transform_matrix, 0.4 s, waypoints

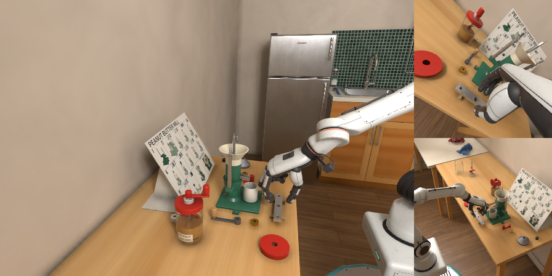R 529 123 57, -1 -14 -99, 100 0 -1, 41, tips 21 35 177, 34 98 178, 9 98 178, -14 57 94, -31 56 85. Base. Camera 545 945 568, 28 -90 -34, -96 -29 -1
matrix: -0.003 1.000 -0.005 0.529 0.990 0.002 -0.138 0.123 -0.138 -0.006 -0.990 0.057; gripper: 0.041; thumb: 0.021 0.035 0.177; index: 0.034 0.098 0.178; middle: 0.009 0.098 0.178; ring: -0.014 0.057 0.094; little: -0.031 0.056 0.085
base: 0.000 0.000 0.000

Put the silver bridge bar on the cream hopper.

matrix: -0.003 1.000 -0.006 0.528 0.991 0.002 -0.136 0.126 -0.136 -0.006 -0.991 0.026; thumb: 0.021 0.035 0.176; middle: 0.008 0.098 0.178; little: -0.030 0.056 0.084
base: 0.000 0.000 -0.001
